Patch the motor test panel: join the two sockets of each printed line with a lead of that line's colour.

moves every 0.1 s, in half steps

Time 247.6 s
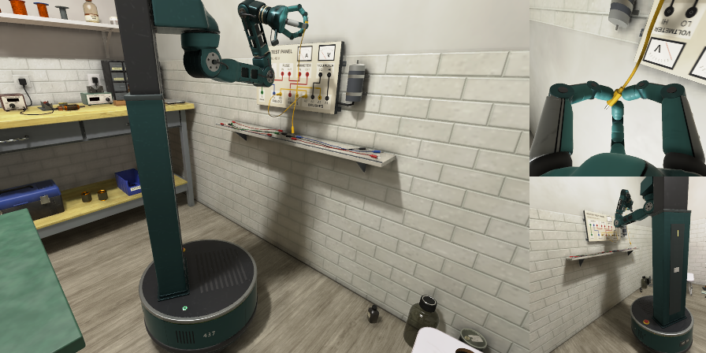C522 R539461550597518516488477597015t500484636i514508636m487508636e495509576

R532502550i499498499m500498499
R533504548i499498499m500498500
R532504547i499498499m500498500
R530504549i499498499m500498500
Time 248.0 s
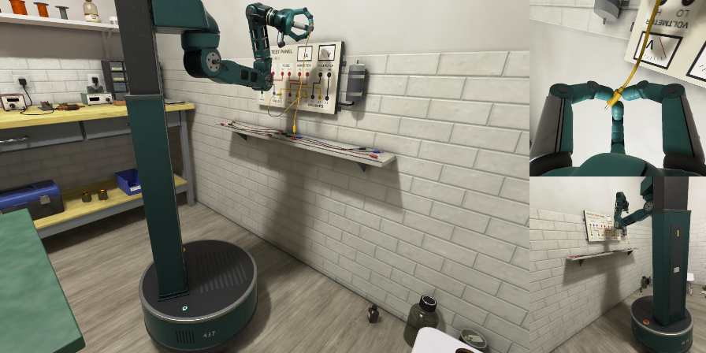C522 R547462562597518516488477597015t500484636i514508636m486508636e494513576

R530506549i499498499m501498499
R530508546i499498499m501498499
R525516538i499498499m501498499
R519528529i499498499m500498499
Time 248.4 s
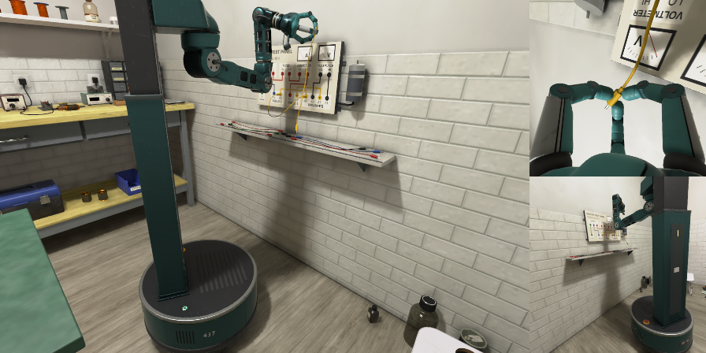C522 R553464571597518516488477597015t500484636i514508636m487508636e493515576

R514542519i499498499m500498499
R506554509i499498499m500498499
R507562497i499498499m500498500
R510564488502500501500i499498499m500498500
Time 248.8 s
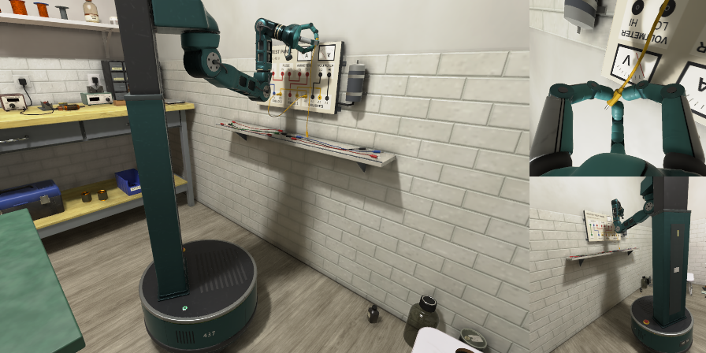C522 R555475574597518516488477596015t500484636i514508636m487508636e491526573

R521564475504502501500i499498499m500498500
R528562464504504501500i499498499m501498499
R535560454506504502500i499498499m501498499
R537558447507504500500i499498499m501498499
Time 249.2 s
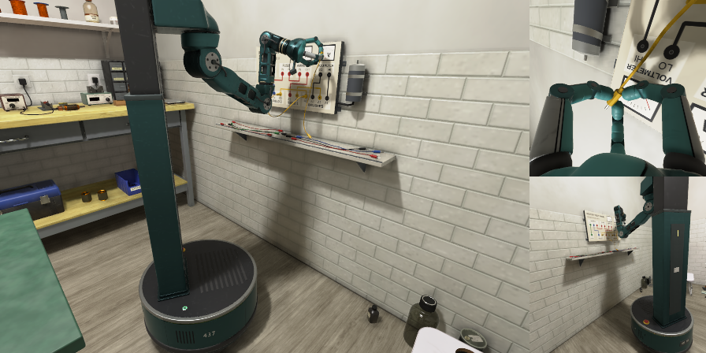C522 R560487568597518515490474596015t500484636i514508636m487508636e493538564

R537558443507504500500i499498499m500498499
R534558441509504501500i499498499m500498499
R529558440509506501500i499498499m500498499
R527560441508506505500i499498499m500498500
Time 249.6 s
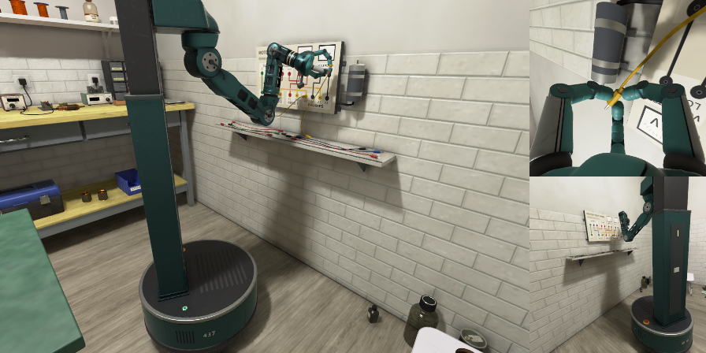C522 R568501554598517513493467594015t500484636i514508636m487508636e496549551

R527562441507506507500i499498499m500498500
R530562443505506510500i499498499m500498500
R533562445501508513500i499498499m501498499
R537560450499508516500i499498499m501498499
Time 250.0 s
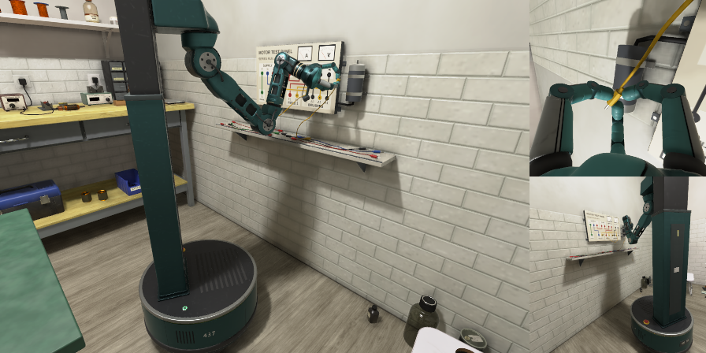C522 R574513543597522510499463593015t500484636i514508636m486508636e496555540

R541560455500508519500i499498499m501498499
R543564459501508520500i499498499m500498499
R542566461501510520500i499498499m500498499
R540570464500510522500i498497499m501498499
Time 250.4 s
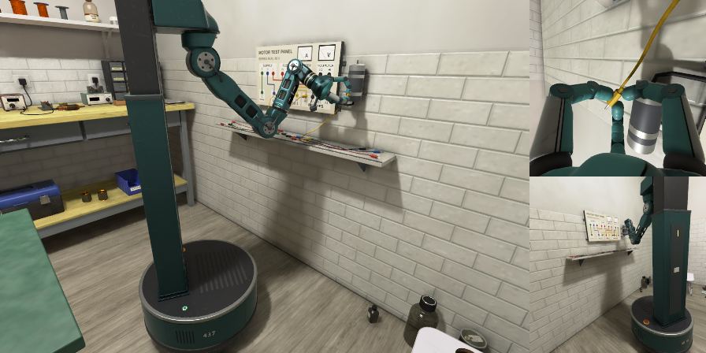C522 R584529533593537503511464593015t500484636i514508636m487508636e499556533

R535572468499508521500i498497499m501498499
R531574470499508521500i498497499m501498499
R531576470497508519500i499498499m500498500
R532576473497508519500i499498498m500498499
